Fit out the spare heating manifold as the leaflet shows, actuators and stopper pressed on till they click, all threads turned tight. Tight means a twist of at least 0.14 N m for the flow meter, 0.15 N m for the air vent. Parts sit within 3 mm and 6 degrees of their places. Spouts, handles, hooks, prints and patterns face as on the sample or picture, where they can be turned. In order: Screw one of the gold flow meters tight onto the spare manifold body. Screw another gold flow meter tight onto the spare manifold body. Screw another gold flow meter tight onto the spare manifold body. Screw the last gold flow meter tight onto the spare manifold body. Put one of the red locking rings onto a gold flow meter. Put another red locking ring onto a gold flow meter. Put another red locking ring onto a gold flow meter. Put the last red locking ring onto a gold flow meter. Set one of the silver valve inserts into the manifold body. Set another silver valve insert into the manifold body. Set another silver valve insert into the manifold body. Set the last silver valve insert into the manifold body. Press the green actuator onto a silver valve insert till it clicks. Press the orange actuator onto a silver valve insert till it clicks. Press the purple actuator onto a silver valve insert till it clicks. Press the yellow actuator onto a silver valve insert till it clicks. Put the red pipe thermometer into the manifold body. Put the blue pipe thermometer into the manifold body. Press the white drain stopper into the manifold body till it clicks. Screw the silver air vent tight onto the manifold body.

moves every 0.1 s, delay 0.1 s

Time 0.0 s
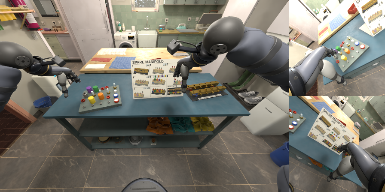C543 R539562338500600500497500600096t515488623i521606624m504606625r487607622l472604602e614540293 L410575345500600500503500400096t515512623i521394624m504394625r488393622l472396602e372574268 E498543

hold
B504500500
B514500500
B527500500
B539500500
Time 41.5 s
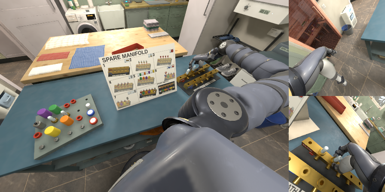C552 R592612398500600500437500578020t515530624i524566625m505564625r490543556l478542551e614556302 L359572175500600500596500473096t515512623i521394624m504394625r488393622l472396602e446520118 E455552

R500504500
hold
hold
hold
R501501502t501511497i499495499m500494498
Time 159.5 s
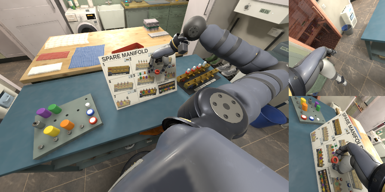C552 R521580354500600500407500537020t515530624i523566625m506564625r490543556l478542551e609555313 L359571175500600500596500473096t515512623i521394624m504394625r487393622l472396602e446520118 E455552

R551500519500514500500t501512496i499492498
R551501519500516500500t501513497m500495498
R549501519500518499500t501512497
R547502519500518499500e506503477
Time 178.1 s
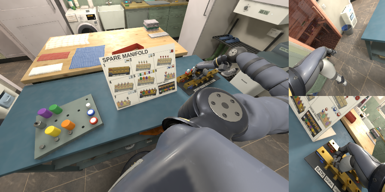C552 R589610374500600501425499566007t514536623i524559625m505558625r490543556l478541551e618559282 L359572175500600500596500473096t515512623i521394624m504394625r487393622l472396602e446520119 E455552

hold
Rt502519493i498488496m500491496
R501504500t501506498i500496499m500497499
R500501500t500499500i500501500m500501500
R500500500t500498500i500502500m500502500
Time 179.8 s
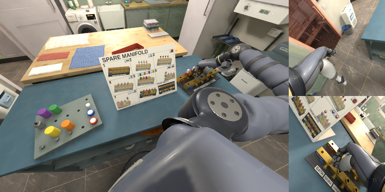C552 R589607373500600500425500566005t515537625i524556626m506556625r490540566l479539559e618558281 L359572175500600500596500473096t515512623i521394624m504394625r488393622l472396602e446520118 E455552

R500501500t500505500m500495500
R500504500t500504499i499496499m500498499
R501508499t501513495i498493497m500494497r500500498l500500499
R502511499t502521491i497490495m499491495r500500497l500500497
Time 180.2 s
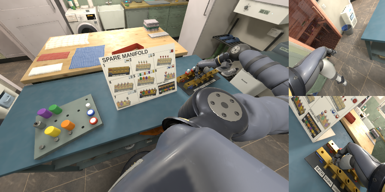C552 R589607373500600501425500566000t515541625i524551626m506551625r490540566l479539559e618558281 L359572175500600500596500473096t515512623i521394624m504394625r488393622l472396602e446520118 E455552

R503514499499500500500t502514494i498494497m499494497r500500497l501500497
R503516500t501507498i499498500m500498500r500500497
R503516501t501505499r500500497l500501498
R502514501r500501498
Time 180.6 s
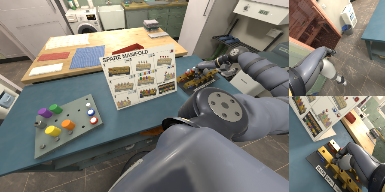C552 R589610373500600501425499566000t514543624i522546624m505549623r490540563l479539556e619559282 L359572175500600500596500473096t515512623i521394624m504394625r487393622l472396602e446520119 E455552

R501511501i500502500
Rr500501501l500500501
Rt503509497
R501508501t503510497i501501500m500499500
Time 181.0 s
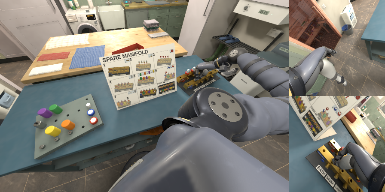C552 R590611373500600501425499566000t513541625i522545624m506548623r490541561l479540555e619559282 L359572175500600500596500473096t515512623i521394624m504394625r488393622l472396602e446520119 E455552

R500512503t503511496
R499516504r500500499
R500517502t503510497i501503501
R502516500t503512496
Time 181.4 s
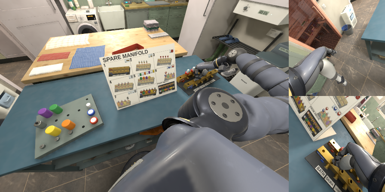C552 R589612375500600501425499566000t513539625i522543623m506546623r490541562l478540556e619560283 L359572175500600500596500473096t515512623i521394624m504394625r488393622l472396602e446520120 E455552

R502510499t503513496i501503501m500499500
R502503499i501505502m500499500
R501498500t503506498i502508502m500504501r500500501
R500493500t502494499i502515502m501513501r500499503l500500502
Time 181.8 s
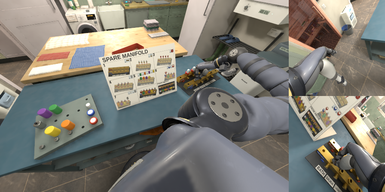C552 R590611373500600500425500566000t513541624i523545624m506548624r490541561l478540556e618559281 L359572175500600500596500473096t515512623i521394624m504394625r487393622l472396602e446520119 E455552

R499487500t501486500i501518502m500515501r500498503
R496484499t501485501i500516500m500514501r500499503
R486483494500497500500l500500501
R474484489500493500500t500496500i500504499
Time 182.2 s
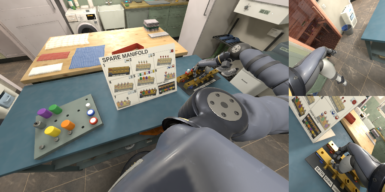C552 R588605373500600500425500566021t515529624i524565626m506565625r490540565l478540558e618557281 L359572175500600500596500473096t515512623i521394624m504394625r488393622l472396602e446520119 E455552

R462485484500491500500r500500501l501499502
R454486480500489500500e500497500
R450488478500488500500e500498502
R449489479500488500500e499500508
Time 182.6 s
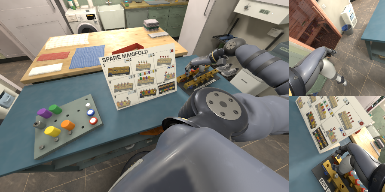C552 R571599365501600500416500554025t515526624i524567625m506567625r490540566l479539560e619555280 L359572175500600500596500473096t515512623i521394624m504394625r488393622l472396602e446520118 E455552

R449490479500487501500e499498511
R450491479499487501500e499496515
R449492479499487500500e497497522
R449491479500486500500
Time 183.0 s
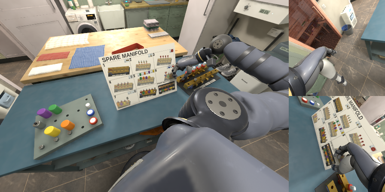C552 R549594356501600500407500537026t515526624i524567625m506567625r490540566l479539560e618553285 L359571175500600500596500473096t515512623i521394624m504394625r488393622l472396602e446520118 E455552

R449492480500485501500
R449493481500484501500
R449495484500483501500
R450497487499483500500
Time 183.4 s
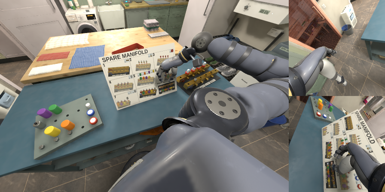C552 R527591347500600501401500514026t515526624i524567625m506567625r490540566l479539560e615552299 L359571175500600500596500473096t515512623i521394624m504394625r488393622l472396602e446520119 E455552

R449497487499485500500
R447496486500487501500
R446497484500489501500
R447497483500491500500
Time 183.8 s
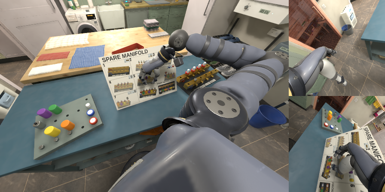C552 R507590342500600500400500495026t515526624i524567625m506567625r490540566l479539560e605550320 L359571175500600500596500473096t515512623i521394624m504394625r487393622l472396602e446520118 E455552

R447499482500493501500
R448501481500496501500
R450503478500500501500e452498536 Le500499500
R451505475500504500500e449497532
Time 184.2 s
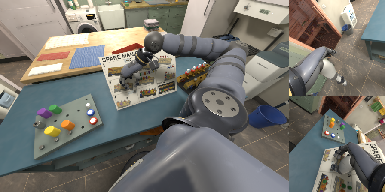C552 R481590333500600500401500484026t515526624i524567625m506567625r490540566l479539560e586551340 L359572175500600500596500473096t515512623i521394624m504394625r487393622l472396602e446520118 E455552

R452507472501507500500e444496528
R453508470500509501500
R453506470500511501500
R454506470500512500500
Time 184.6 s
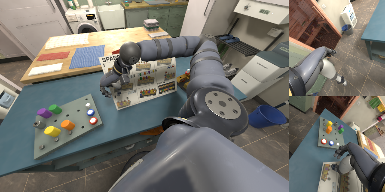C552 R460593321500600500400500495026t515526624i524567625m506567625r490540566l479539560e562549353 L359572175500600500596500473096t515512623i521394624m504394625r488393622l472396602e446520118 E455552

R457505472500513500500
R460505473500514501500
R459505472500512501500
R456505470500510501500e434499491
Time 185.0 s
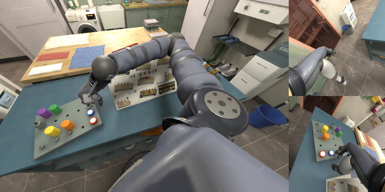C552 R444595310501600500401501511026t515526624i524567625m506567625r490540566l479539560e533550357 L359572175500600500596500473096t515512623i521394624m504394625r488393622l472396602e446520118 E455552

R454506469500508500500
R453506469500507500500
R454507469500507500500
R455506469500507501500e445502470
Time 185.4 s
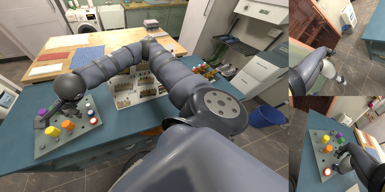C552 R424598297501600500403501524026t515526624i524567625m506567625r490540566l479539560e504551350 L359572175500600500596500473096t515512623i521394624m504394625r488393622l472396602e446520118 E455552

R455506469500507501500e449501467
R455506469500507501500e453501464
R456508471501507500500
R459508473501506500500
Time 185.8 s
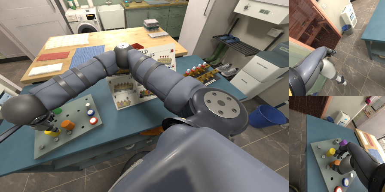C552 R402600282500600500407501536026t515526624i524567625m506567625r490540566l479539560e482551336 L359572175500600500596500473096t515512623i521394624m504394625r487393622l472396602e446520118 E455552

R465508476500505501500
R470508480500505501500
R477508485500504501500
R484509489
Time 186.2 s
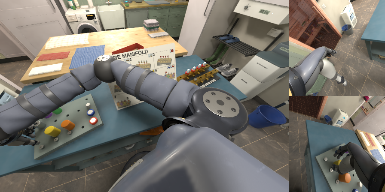C552 R387604272501600500410501543026t515526624i524567625m506567625r490540566l479539560e468554320 L359572175500600500596500473096t515512623i521394624m504394625r488393622l472396602e446520119 E455552

R491510495500501501500
R497509499
hold
hold
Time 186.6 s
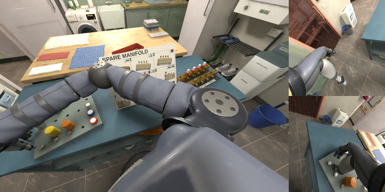C552 R383608270500600500410500544026t515526624i524567625m506567625r490540566l479539560e465556315 L359572175500600500596500473096t515512623i521394624m504394625r488393622l472396602e446520119 E455552

hold
hold
R500505500e500498500
R500511500e500504499
R500517500e501515499
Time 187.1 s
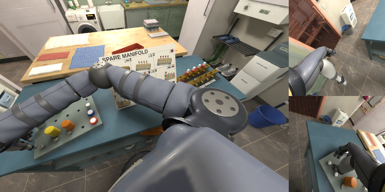C552 R384609270500600500410500544026t515526624i524567625m506567625r490540566l479539560e465556315 L359572175500600500596500473096t515512623i521394624m504394625r488393622l472396602e446520119 E455552

R501520500e502522499
R500519501e502519499
R500516501t500504500i500497500m500496500
R500512500t500505500i500496500m500495500
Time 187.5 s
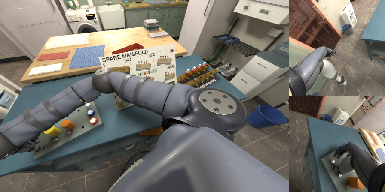C552 R384617270500600500410500544026t515526624i524567625m506567625r490540566l479539560e465563314 L359572175500600500596500473096t515512623i521394624m504394625r488393622l472396602e446520118 E455552

R501508499i500496500m500495500e501510498
R501504500t500504500i500496500m500495500e502513498
R500502501t500504500i500496500m500495500e502511499
R500501501t500504500i500495500m500495500
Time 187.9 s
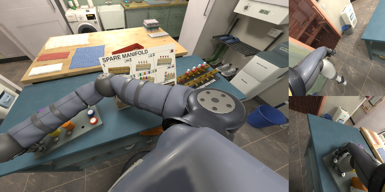C552 R384621270500600500410500544015t515532624i524562625m506561625r490540566l479539560e466568314 L359572175500600500596500473096t515512623i521394624m504394625r487393622l472396602e446520119 E455552

Rt500499500i500495500m500499500
Rt500502499i499499499m500499499
Rt501508498i499499499m500497498r500501498l500500498
R500499500t501510497r500500497l500500497
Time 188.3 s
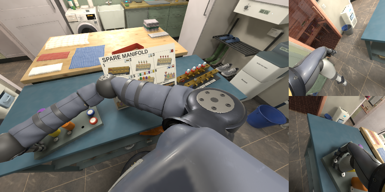C552 R384621270500600500410500544012t515531625i524558625m506558625r490540566l479539560e466569314 L359572175500600500596500473096t515512623i521394624m504394625r487393622l472396602e446520119 E455552

R500494500i500497499
R501486500m500496499r500500497l501500497
R504477502500499500500t500507498r500500497
R510471506500498500500i499496499m500495498r500500497l501501498
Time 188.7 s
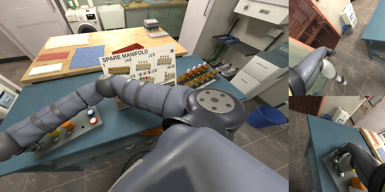C552 R384618270500600500410500544010t515534624i524560625m506559625r491540563l479539557e466568314 L359572175500600500596500473096t515512623i521394624m504394625r487393622l472396602e446520118 E455552

R524470513500496500500r500500497l500500498
R536474520500495500500e523487536
R543476524500494500500r499501497l500500498
R545479525499493499500t501509498i499495499m500495498
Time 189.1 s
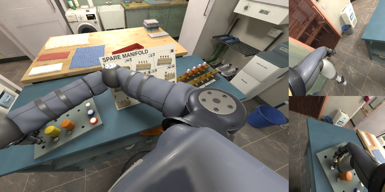C552 R393606275499600500408499540010t515534624i524559625m506558625r491540559l479539554e472563325 L359572175500600500596500473096t515512623i521394624m504394625r487393622l472396602e446520119 E455552

R545481525499492499500t501510497i499495498m500494497l500501498
R546483526500492499500r500501499e541492534
R546485527500492499500l500501499e545490533
R546487528500492499500m499495498r500502499
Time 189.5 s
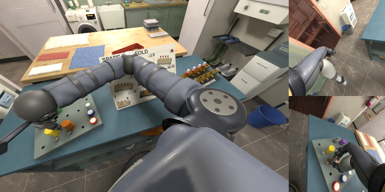C552 R412598286499600500404499529010t515534624i524559625m507558625r490541557l479540552e488560341 L359572175500600500596500473096t515512623i521394624m504394625r487393622l472396602e446520118 E455552

R546490529500492499500
R546492530500491500500
R545496531500491500500
R545498532500492499500e569498515
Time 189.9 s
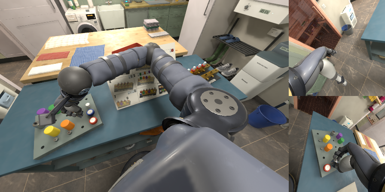C552 R432592298499600500402499517010t515534624i524559625m506558625r490542556l478541551e511558353 L359571175500600500596500473096t515512623i521394624m504394625r487393622l472396602e446520118 E455552

R544499532500492499500e570496508
R544499532500493499500
R544498532499494499500
R544496532499494500500
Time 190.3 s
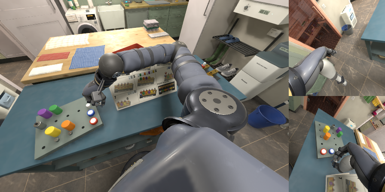C552 R449593310500600500400500507010t515534624i524559625m506558625r490542556l478541551e541558356 L359572175500600500596500473096t515512623i521394624m504394625r488393622l472396602e446520118 E455552

R545496530500495500500
R547495529500496500500
R548495527500497499500
R548496526
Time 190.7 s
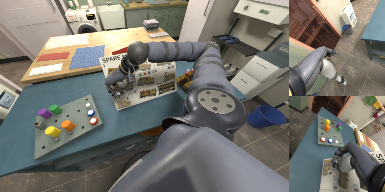C552 R471591325499600500400499498010t515534624i524559625m506558625r490542556l478541551e572555349 L359572175500600500596500473096t515512623i521394624m504394625r488393622l472396602e446520118 E455552

R549497524
R550498522500501500500e550489458
R550500521500503500500
R550501521500504500500
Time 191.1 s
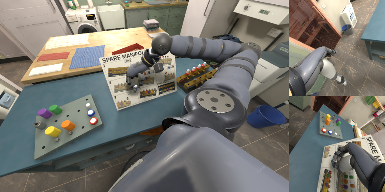C552 R492590336500600500400500498010t515534624i524559625m506558625r490542556l478541551e595549332 L359572175500600500596500473096t515512623i521394624m504394625r487393622l472396602e446520118 E455552

R551502521500505499500
R551503520500506499500
R550504520500506499500
R550503521500506500500e516501463
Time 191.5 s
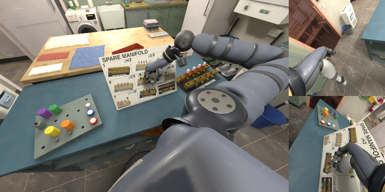C552 R514590345500600500400500505010t515534624i524559625m506558625r490542556l478541551e610545312 L359572175500600500596500473096t515512623i521394624m504394625r487393622l472396602e446520118 E455552

R550504521500506500500
R550506521500507499500
R550507521500507499500
R550507521500507499500
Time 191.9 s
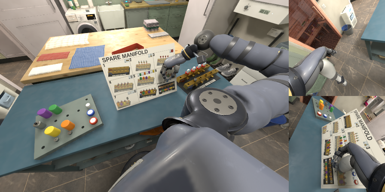C552 R536592354500600500401500515010t515534624i524559625m506558625r490542556l478541551e616545297 L359572175500600500596500473096t515512623i521394624m504394625r487393622l472396602e446520118 E455552

R550507521500507499500t499510497l500501500
R550507521500507500500
R550507521501507500500
R549507521501506499500
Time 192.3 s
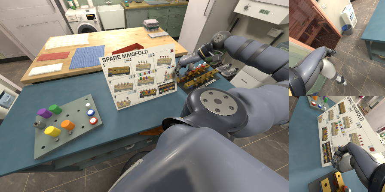C552 R558595363499600499403500525009t515534624i524559625m506558625r490543556l478542551e617546290 L359572175500600500596500473096t515512623i521394624m504394625r488393622l472396602e446520118 E455552

R549508521500506499500
R548509521500507500500
R547509520500507499500
R543508518500506499500
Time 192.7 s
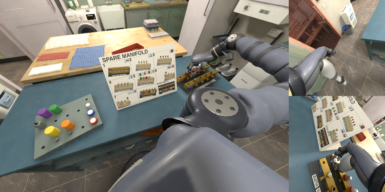C552 R577598371499600500406499534009t514534624i524559625m506558625r490543556l478542551e617548290 L359572175500600500596500473096t515512623i521394624m504394625r487393622l472396602e446520119 E455552

R537508516500505499500
R532509514500504499500t502510497
R524510511500503500500
R517510507500503500500
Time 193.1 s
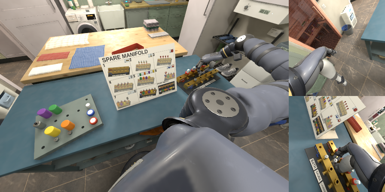C552 R596603379500600500409500542009t514534624i524559625m506558625r490543556l478542551e616550294 L359572175500600500596500473096t515512623i521394624m504394625r488393622l472396602e446520118 E455552

R509509503
R503508501
R500505500
R499503500
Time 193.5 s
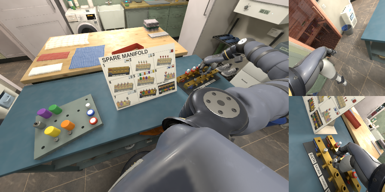C552 R601607381500600499410500544009t515534624i524559625m506558625r490543556l478542551e616551296 L359572175500600500596500473096t515512623i521394624m504394625r487393622l472396602e446520118 E455552

hold
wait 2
R500500500t501513496i499494498m500493497
R501502500t501514496i499493498
R501504500m500492497
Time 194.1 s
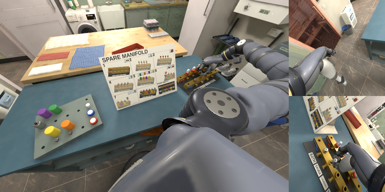C552 R601608381500600500410500544009t515534624i524559625m506558625r490543556l478542551e616552296 L359572175500600500596500473096t515512623i521394624m504394625r488393622l472396602e446520118 E455552

R500505500i498493498
R500505500
R500505500
R500504500
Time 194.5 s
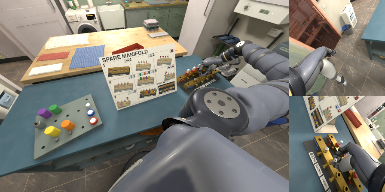C552 R601610381500600500410500544009t515534624i524559625m506558625r490543556l478542551e616552297 L359572175500600500596500473096t515512623i521394624m504394625r488393622l472396602e446520118 E455552

hold
hold
R501505500t502522491i498489496m499489494
R501507499t503526489i498487495m499487493
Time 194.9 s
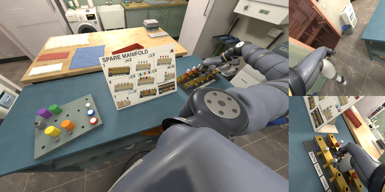C552 R601610381500600500410500544009t515534624i524559625m506558625r490543556l478542551e616552297 L359572175500600500596500473096t515512623i521394624m504394625r488393622l472396602e446520119 E455552

R501506499t503527489i498486495m499486493
Rt503526489
hold
hold
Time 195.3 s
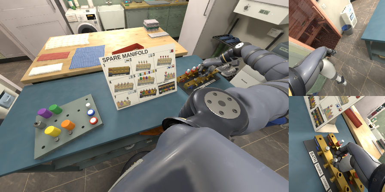C552 R602611381500600500410500544007t515536624i525559625m505557625r490543556l478542551e616553297 L359572175500600500596500473096t515512623i521394624m504394625r488393622l472396602e446520119 E455552

R500507500
R500510500
R500511500
R500511500
